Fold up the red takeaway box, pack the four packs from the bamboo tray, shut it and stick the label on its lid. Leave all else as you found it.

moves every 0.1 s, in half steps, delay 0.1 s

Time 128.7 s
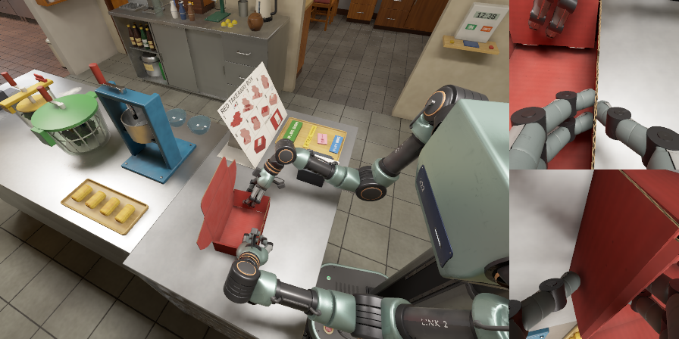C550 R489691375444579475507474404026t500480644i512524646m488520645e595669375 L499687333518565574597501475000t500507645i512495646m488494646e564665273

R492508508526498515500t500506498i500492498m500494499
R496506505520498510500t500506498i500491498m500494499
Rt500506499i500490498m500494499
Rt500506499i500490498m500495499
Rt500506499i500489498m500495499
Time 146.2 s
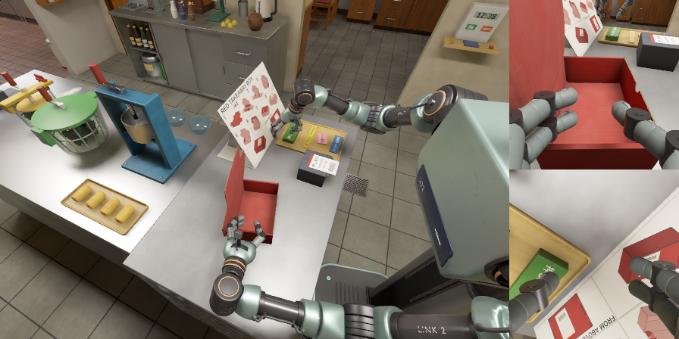C550 R526671445479596520407487466063t500459645i512539646m488539646e612646433 L491672339520531593598500479030t500525646i512477646m488478647e557662268

R550514599476568490500
R551520597476568490500
R549524596476568490500
R540522575480554492500
R522510535491526496500
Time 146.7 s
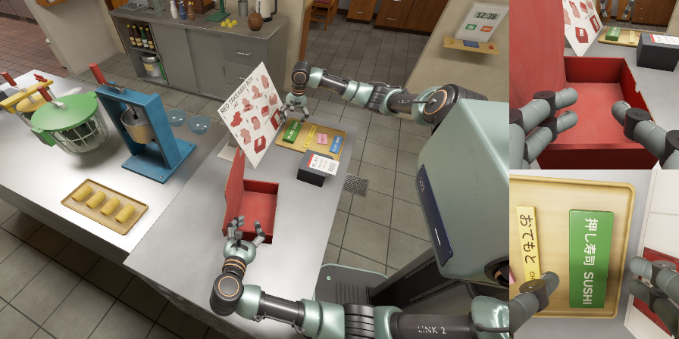C550 R541677474499600502407498536063t500459645i512539646m488539646e615632444 L491672339520531593598500479030t500525646i512477646m488478647e557662268

R508500508498506499500
R502496496
hold
R502516494t500497500i500504500m500504500
R507548494
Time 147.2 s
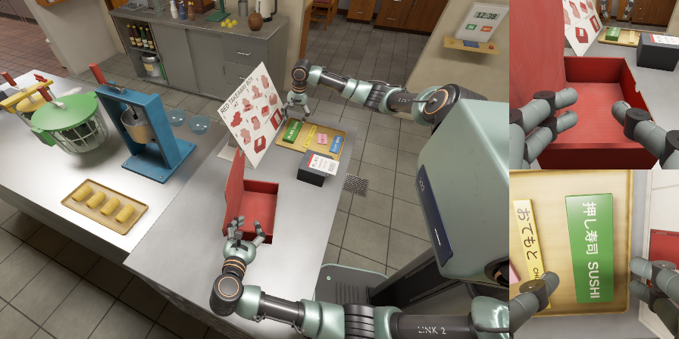C550 R542678477500600500409500542063t500459645i512539646m488539646e614631444 L491672339520531593598500479030t500525646i512477646m488478647e557662267

R508564492500498500500t500497500i500503500
R506558496
R503544497
R502528496502500501500
R502516496
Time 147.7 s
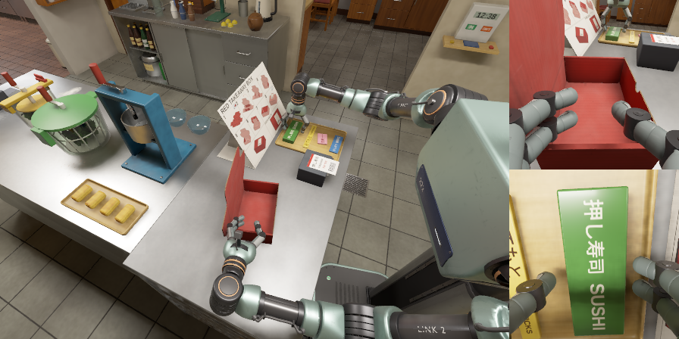C550 R543693476500600499409500541070t500456645i512543646m488543646e614637441 L491672339520531593598500479030t500525646i512477646m488478647e557662268

hold
hold
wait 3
R502494496
hold
hold
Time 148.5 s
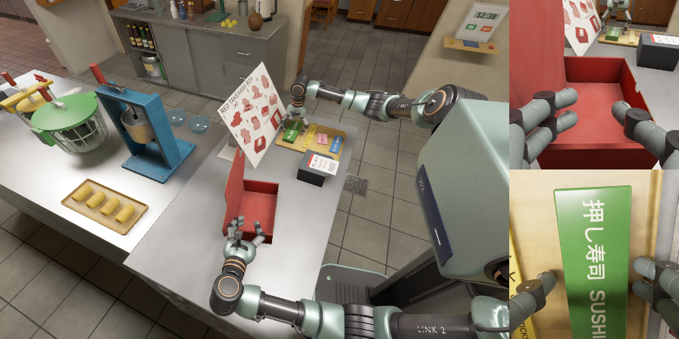C550 R543694476500600500409500541070t500456645i512543646m488543646e614638440 L491672339520531593598500479030t500525646i512477646m488478647e557662268

hold
Rt500509500i500495500m500491500
Rt500510500m500489500
Rt500505500i500495500m500495500
Rt500504500i500495500
Ri500495500
